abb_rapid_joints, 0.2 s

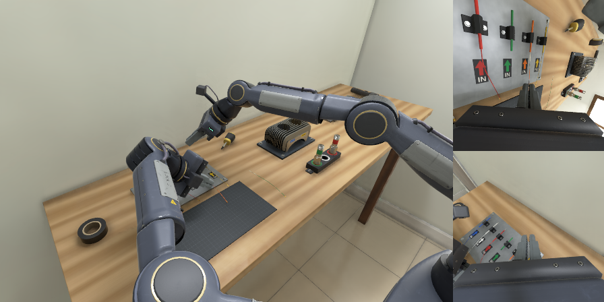R joints -21 75 -10 23 15 49 -36, 777 86 98, 50 50 -71, 70 -71 0, 4. L joints 27 72 66 51 143 -77 14, 643 118 31, 0 -70 -72, 0 -72 70, 1. Torso joints 442. Camera 209 420 499, 63 -54 -56, -64 -77 1
T_ROB_R: MoveAbsJ [-20.7,74.9,-10.0,22.9,14.9,49.4,-35.9], vmax, fine, tool0;
T_ROB_R: g_MoveTo 4.5;
T_ROB_L: MoveAbsJ [27.0,71.9,65.9,50.7,142.6,-77.2,14.3], vmax, fine, tool0;
T_ROB_L: g_MoveTo 1.3;
Set_torso [441.7];

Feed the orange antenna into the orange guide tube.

T_ROB_R: g_MoveTo 7.2;
T_ROB_L: MoveAbsJ [26.3,72.3,65.8,49.3,142.6,-77.8,14.0], vmax, fine, tool0;
T_ROB_L: g_MoveTo 5.1;
